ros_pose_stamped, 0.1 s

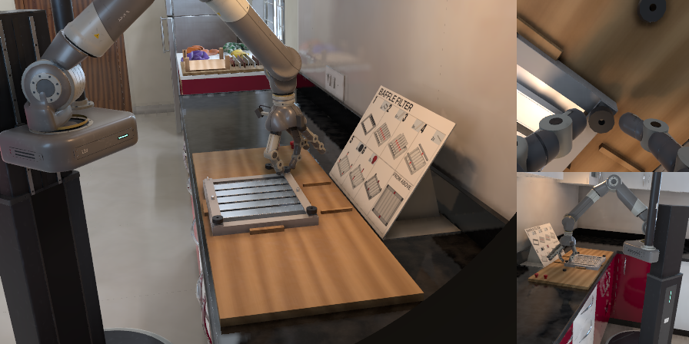R 457 416 72, 1 3 -100, 25 97 3, 31, tips 0 -28 176, 30 125 157, 0 26 178, -30 124 157. Base. Camera 1110 -828 586, -48 80 -36, 86 50 -3
pose: {position: {x: 0.4573, y: 0.4164, z: 0.0716}, orientation: {x: 0.124, y: 0.992, z: 0.015, w: 0.006}}
gripper: {position: 0.0309}
thumb: {thumb_x: 0.0000, thumb_y: -0.0281, thumb_z: 0.1757}
index: {index_x: 0.0303, index_y: 0.1246, index_z: 0.1569}
middle: {middle_x: 0.0000, middle_y: 0.0260, middle_z: 0.1783}
ring: {ring_x: -0.0303, ring_y: 0.1244, ring_z: 0.1571}
base: {forward: 0.0000, left: 0.0000, turn_left: 0.000}

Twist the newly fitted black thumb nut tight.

pose: {position: {x: 0.4572, y: 0.4166, z: 0.0714}, orientation: {x: -0.107, y: 0.994, z: 0.016, w: -0.002}}
gripper: {position: 0.0306}
thumb: {thumb_x: 0.0000, thumb_y: -0.0275, thumb_z: 0.1755}
middle: {middle_x: 0.0000, middle_y: 0.0261, middle_z: 0.1782}
ring: {ring_x: -0.0303, ring_y: 0.1245, ring_z: 0.1571}
base: {forward: 0.0001, left: 0.0000, turn_left: 0.000}
